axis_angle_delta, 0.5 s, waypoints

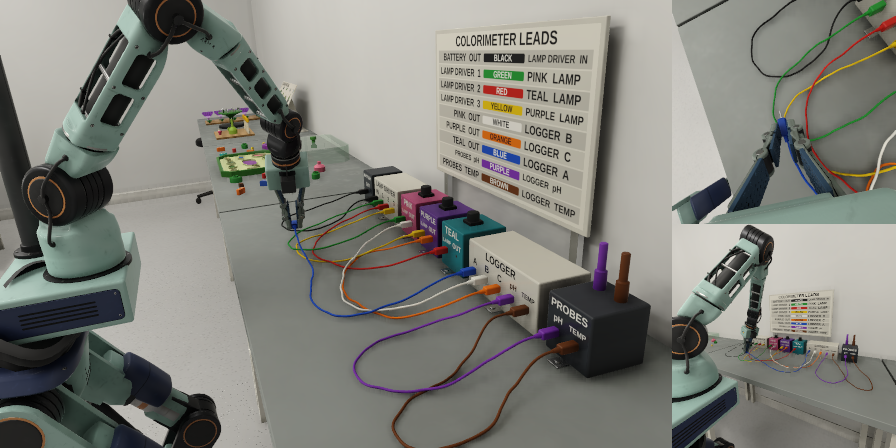R 458 215 860, 9 41 -91, 97 -22 0, 13. Base. Camera 233 -973 1266, 25 91 -33, 95 -29 -7

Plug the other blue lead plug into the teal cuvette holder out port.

position: 10.4 -13.2 0.6; rotation: -0.01 0.00 -1.00 34.6; gripper: 0.0
